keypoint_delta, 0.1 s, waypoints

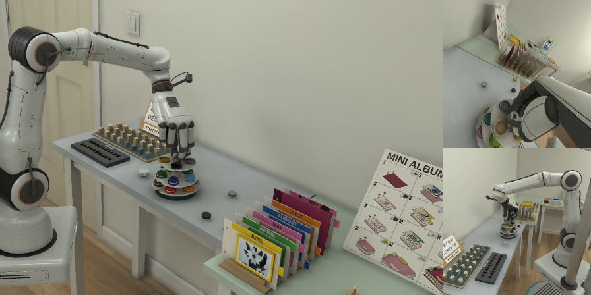R -84 663 1431, 0 100 -2, 52 -1 -85, 17, tips 22 45 177, 34 82 178, 9 83 178, -14 61 80, -31 59 72. Base. Camera 1595, 3 40 91, 100 -8 0

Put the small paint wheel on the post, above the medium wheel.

R500503499507500490492501514t501515496i499495498m499493497r500500500l501500500 B500500500
